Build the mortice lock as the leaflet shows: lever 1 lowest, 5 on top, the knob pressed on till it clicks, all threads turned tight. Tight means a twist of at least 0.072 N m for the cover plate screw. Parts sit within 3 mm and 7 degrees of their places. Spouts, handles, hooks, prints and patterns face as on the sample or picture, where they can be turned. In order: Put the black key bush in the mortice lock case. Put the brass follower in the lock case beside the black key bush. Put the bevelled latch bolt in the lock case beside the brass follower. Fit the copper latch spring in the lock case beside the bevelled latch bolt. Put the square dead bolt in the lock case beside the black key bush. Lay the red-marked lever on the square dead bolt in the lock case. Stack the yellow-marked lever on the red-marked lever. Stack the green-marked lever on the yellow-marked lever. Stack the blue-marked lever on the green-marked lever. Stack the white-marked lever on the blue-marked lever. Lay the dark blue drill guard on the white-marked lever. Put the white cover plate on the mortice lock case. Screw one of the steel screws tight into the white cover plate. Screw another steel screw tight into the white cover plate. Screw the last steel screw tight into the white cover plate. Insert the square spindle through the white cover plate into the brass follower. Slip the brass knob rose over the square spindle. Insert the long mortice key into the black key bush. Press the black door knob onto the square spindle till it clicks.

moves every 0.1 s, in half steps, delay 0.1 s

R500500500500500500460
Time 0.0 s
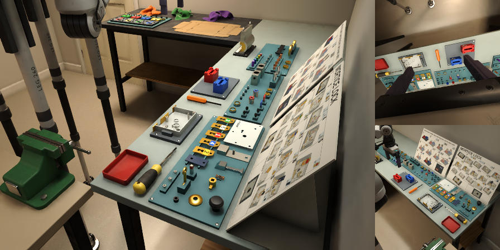C534 R488553504499600500541501591110e432521570

R501502487500500500460
R501506468500500500460
R502512443500500500460e551500485
R504518422500500500460e575504477
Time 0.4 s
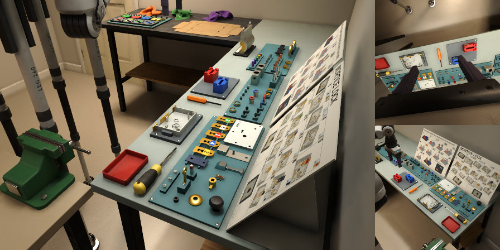C534 R488554500499600500541500591080e434520569

R507522402500500500460e591498464
R507524387500500500460e605496448
R506526376498502499473
R507528374e604492424
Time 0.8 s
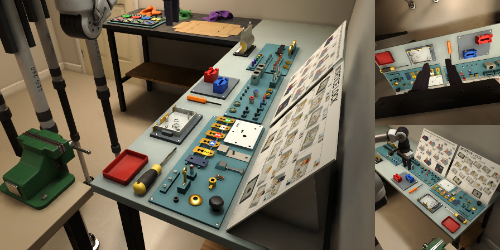C534 R489559477499600500541500591027e453519561

R506526376e604498413
R506526376e605512403
R507526374e597518396
R507528374498502499500e582514390
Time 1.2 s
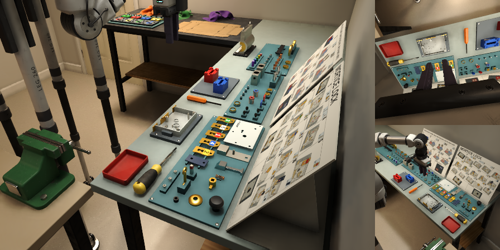C534 R490564450499600500542500591022e476519542

R506528376e576526385
R506528376e564524383
R509532375
R509532375
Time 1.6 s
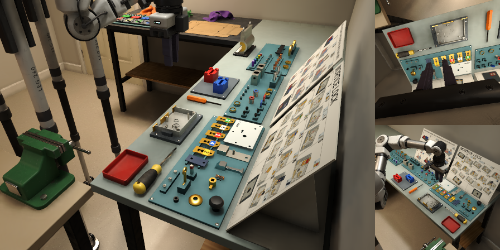C534 R490571423499600501543500590022e492523517

R508532377
R510534378496502499500
R510538378
R509542379
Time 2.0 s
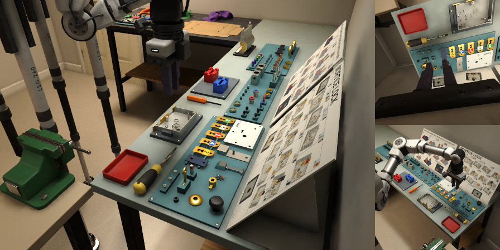C534 R491578397500600500543500590022e497525491

R509546381
R510552384
R511556399
R510558418
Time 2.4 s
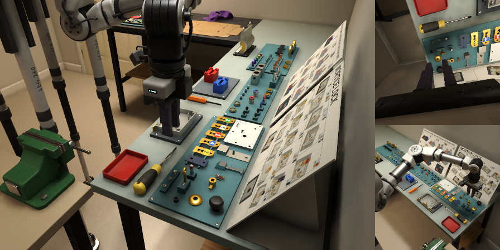C534 R492589372500600501543499590022e496532465

R509552443
R508544469
R505530487
hold
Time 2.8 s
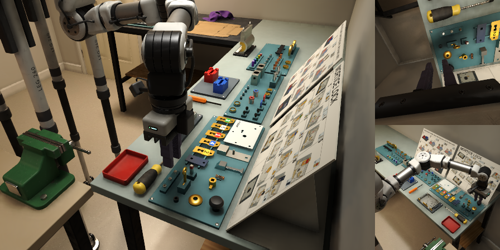C534 R493600361500600500543500590022e493538453

hold
hold
hold
R500508504
R501520509
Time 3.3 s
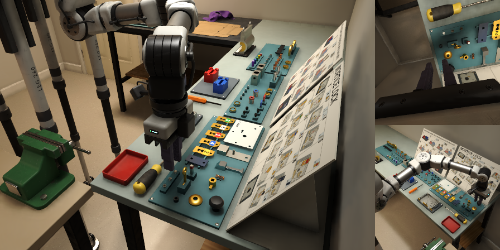C534 R493600361500600500543500590022e493539452

R502540511502500501500
R501554513
R500554511502500501500
R501540509502500501500
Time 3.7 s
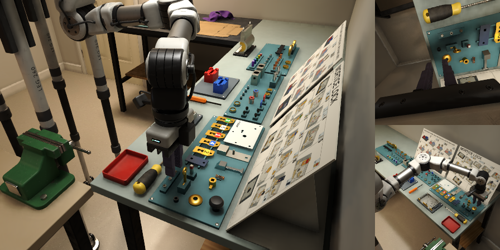C534 R493608363500600501544499590022e494543454

R499522504
hold
hold
hold
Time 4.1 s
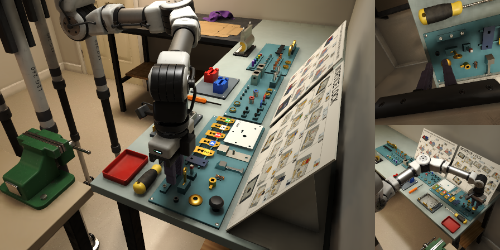C534 R493614365500600502544499590022e495546454

R500512500
R500528500
R498544499
R498552499
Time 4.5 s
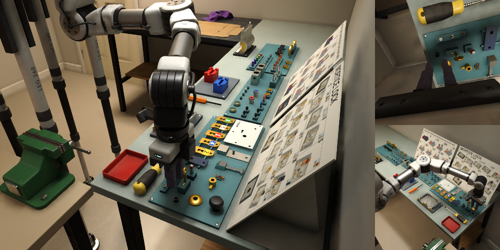C534 R493618365500600502544498590022e495547454

R500554500
R502552501
R500542500
R500528500
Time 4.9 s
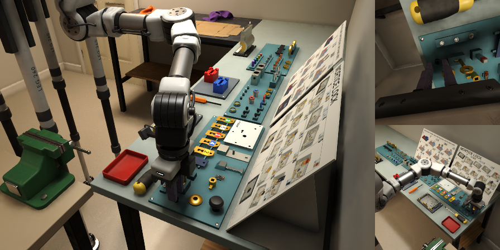C534 R493629365500600502544498590022e495553454

R500514500
hold
R500500500
hold
R500500500500500500478
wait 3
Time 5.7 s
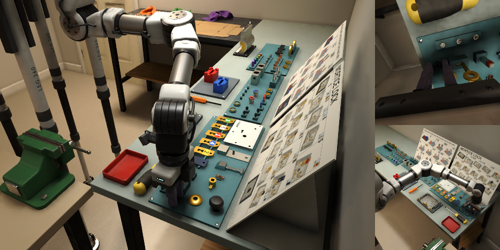C534 R493632365500600502544499590022e495555453

hold
hold
R500498500
R500486500
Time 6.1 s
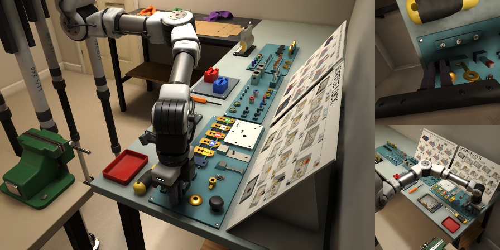C534 R493632365500600502544499590012e495555453

R500470500
R500448504
R499434508
R498428516
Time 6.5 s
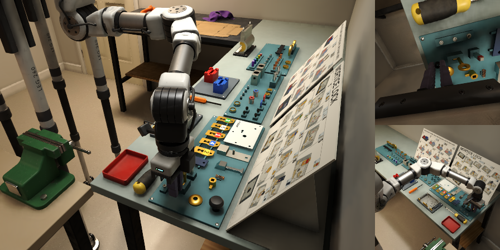C534 R493623365500600501544499590012e495551454

R498436527
R497460537
R496486550
R495504569
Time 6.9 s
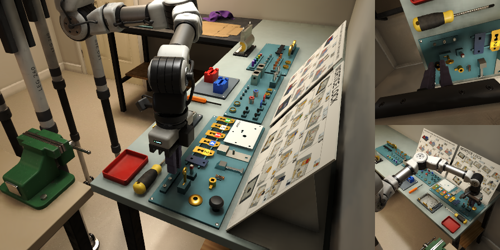C534 R492612372500600501544499590012e497544460

R494514588
R494518607
R493520619
R492522623
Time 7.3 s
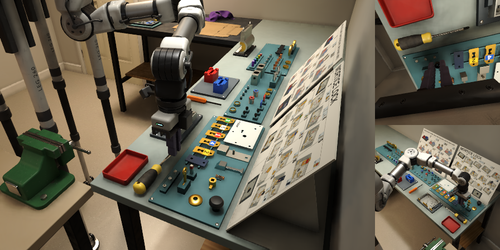C534 R491615392500600501544499590012e501543478

R493522626
R493522626
R493522626
R491522625
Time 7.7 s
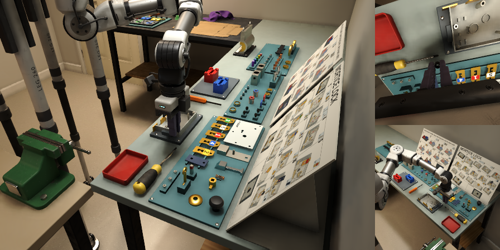C534 R490619419500600501544500590012e501542504

R491520621
R494520607
R494520588
R497524559
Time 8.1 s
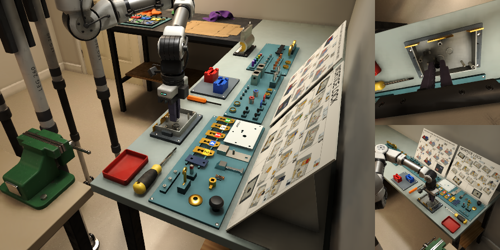C534 R489624443499600500544500590012e493542529

R498526533
R499518513
R500506504
hold
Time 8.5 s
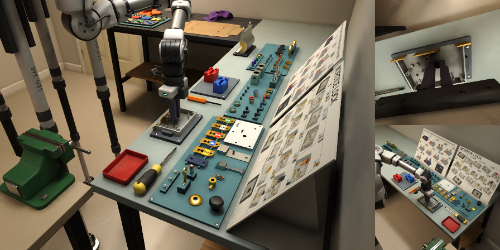C534 R488628450499600501544500590012e488543537

hold
R503500499
R505498498
R504498500
hold
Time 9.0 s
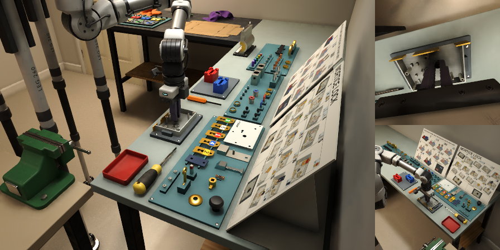C534 R489628449499600501544500590012e489543537

hold
hold
R500502500503500508500
R498504499507500515500
R500506500508500518500
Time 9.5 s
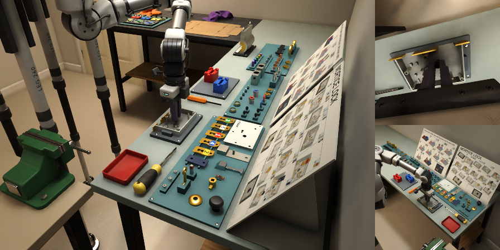C534 R489628450497600502544500590012e489543536

R500506500507500515500
R503504499505500508500
R503502499502500501500
R503502499497500492500
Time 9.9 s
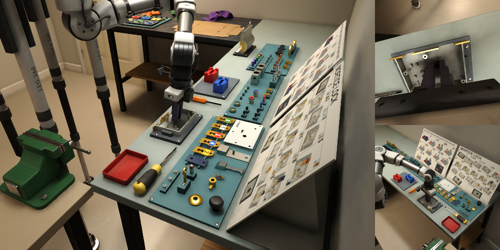C534 R489629450487599507544499590012e491545533

R501502498491500484500
R500504500492500482500
R500504500492500486500
R500506500497500492500
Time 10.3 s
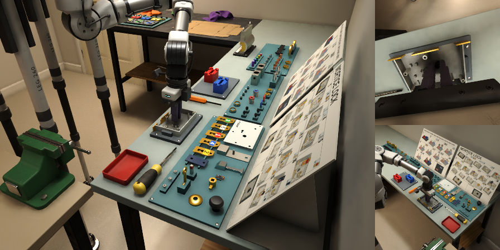C534 R489629450496600503544499590012e490544535

R500508500
R500512500
R500514500
R500516500
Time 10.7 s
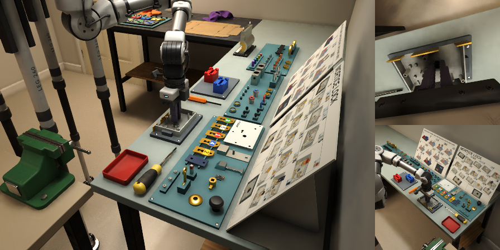C534 R489629450499600501544499590012e489544536

R500518500
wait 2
R500514500
R500512500
R500508500
R500504500
R500502500
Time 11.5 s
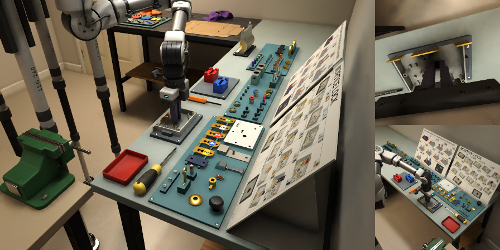C534 R489629450499600501544499590012e489544536

R500498500
hold
hold
R500498500500500500514
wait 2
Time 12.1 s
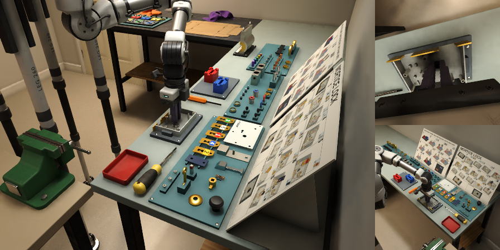C534 R489629450499600501544499590012e489543536

hold
hold
hold
R501492498
R503476493
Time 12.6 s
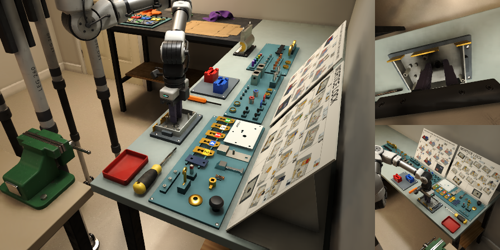C534 R489629450499600501544499590026e489543536

R509468476
R517472451
R527480425
R538488401
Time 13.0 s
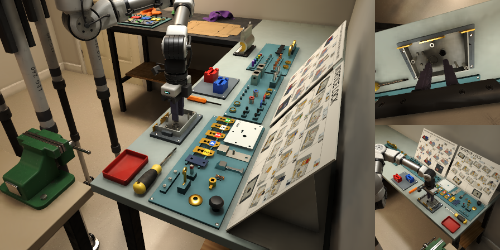C534 R492623442499600501544499590026e491541531

R543494388
R543498382498500499500
R544498380
R546498378
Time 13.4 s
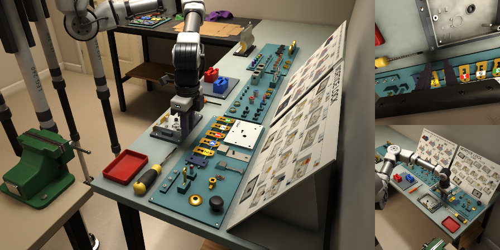C534 R501622418499600502544499590026e500543509

R546500378
R546500378
R543502388
R538506401
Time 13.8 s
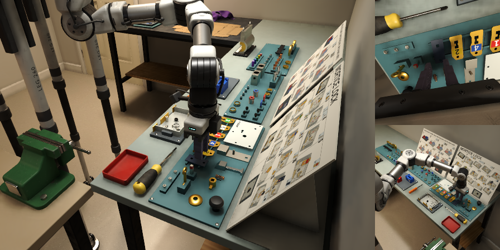C534 R510622392499600502544499590026e502547483

R530512426
R521518450
R513518473
hold
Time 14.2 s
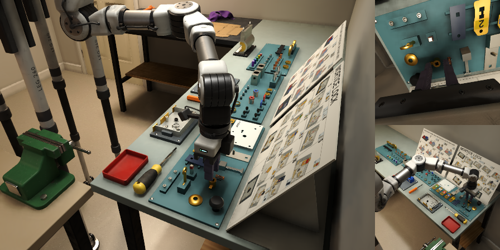C534 R515625377499600502544499590026e499551466

hold
hold
R502508501
R501518503
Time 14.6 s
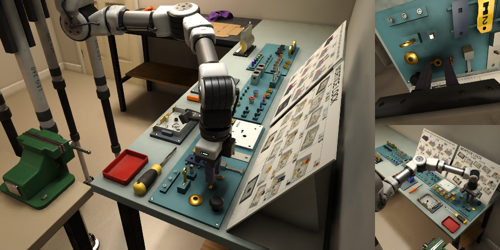C534 R515625377500600502544499590026e499552464

R501522503
R500520500
hold
R500504500
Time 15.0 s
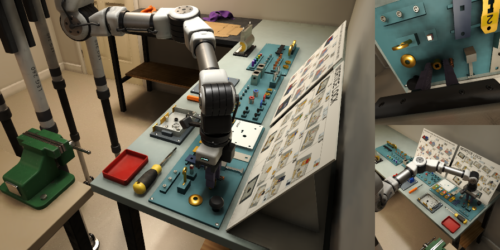C534 R515630377500600502544499590026e499554464

hold
hold
R500500500500498500474
hold
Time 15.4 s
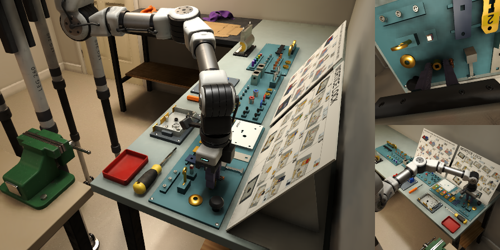C534 R515630377500600502544499590026e499554464

R500500500500500500500
hold
hold
hold
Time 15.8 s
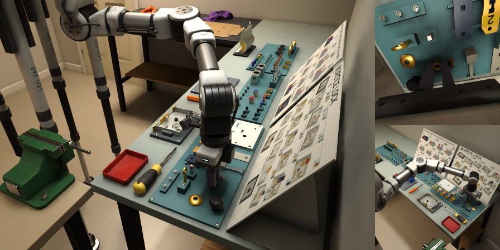C534 R515630377500600502543499590016e499554464

R500498500
R496488505
R492476514
R487472536
R477474560
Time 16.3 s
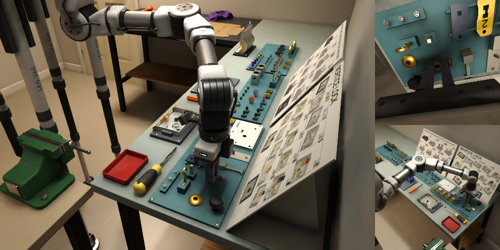C534 R514626379500600501543499590016e500552466

R466478583500502500500
R458482600502504501500
R454484611501506503500
R452488614501506503500
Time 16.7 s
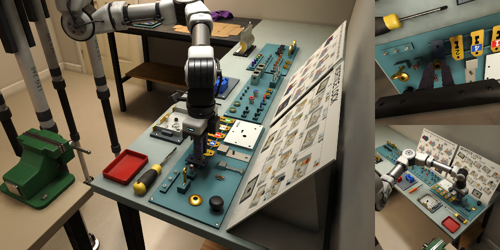C534 R507622398500600501545499589016e502547484

R452488616502506501500
R452490616502506501500
R452492614501506503500
R454496609499506502500
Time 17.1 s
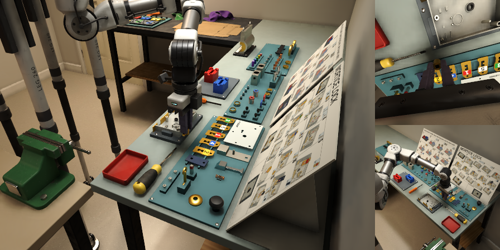C534 R497619423500600501549499587016e500541508

R463506591
R471518570
R481528544
R492532521502500501500
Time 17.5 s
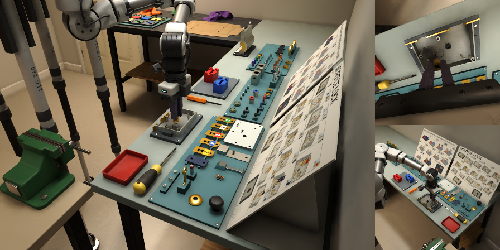C534 R490621441499600500551500586016e493540528

R497520507
hold
R500500500
hold
hold
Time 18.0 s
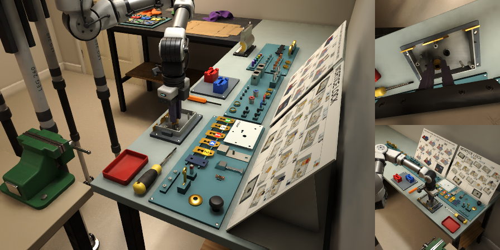C534 R489625442499600501551499586016e492541530

R502504501
R504508501497500501500
R502508501492498503500
R500506500485498505500
R500506500485500507500
